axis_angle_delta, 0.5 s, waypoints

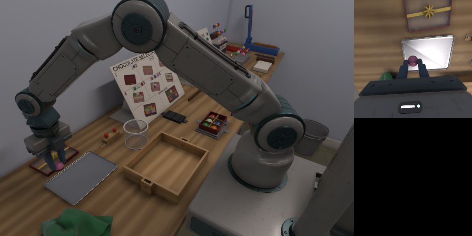R 599 258 106, 0 0 -100, 1 -100 0, 25. Base. Camera 50 521 636, 39 -73 -56, -86 -50 6

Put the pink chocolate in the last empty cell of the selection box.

position: -4.2 -9.2 3.4; rotation: -0.10 0.98 -0.14 0.1; gripper: 2.4
base: 0.0 0.0 0.0
